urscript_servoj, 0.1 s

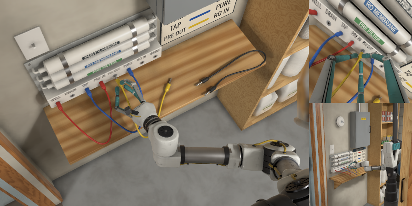R joints 25 27 -61 105 -33 -61 157, 676 -53 878, 94 5 -32, 10 -99 14, 18, tips 0 -16 199, 11 5 198, -16 11 200. Torso joints 354. Base. Camera 60 162 2092, 37 -21 -90, -49 -87 0
servoj([0.4446, 0.4663, -1.0608, 1.8285, -0.5820, -1.0561, 2.7375])
rq_move(228)
set_thumb([0.000, -0.016, 0.199])
set_index([0.011, 0.005, 0.198])
set_middle([-0.016, 0.011, 0.200])
set_torso([0.354])
set_base([0.000, 0.000, 0.0000])

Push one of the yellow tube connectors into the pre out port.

servoj([0.3514, 0.4261, -1.0020, 1.7536, -0.8171, -0.9589, 2.8304])
rq_move(226)
set_index([0.012, 0.007, 0.199])
set_middle([-0.014, 0.009, 0.200])
set_base([0.000, 0.000, -0.0001])
